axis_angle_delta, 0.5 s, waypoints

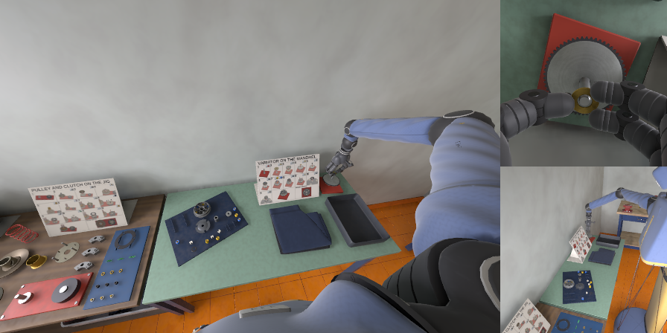R 728 -811 909, 0 -1 -100, 0 100 -1, 14, tips 0 -20 158, 15 15 159, -15 16 160. Base. Camera 136 -35 1734, 69 -21 -69, -29 -96 0

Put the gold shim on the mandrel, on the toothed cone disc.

position: 0.0 0.0 -3.3; rotation: 0.26 -0.94 0.23 0.1; gripper: 1.0; thumb: 0.0 0.2 -0.1; index: 0.0 -0.2 -0.1; middle: 0.0 -0.1 -0.1
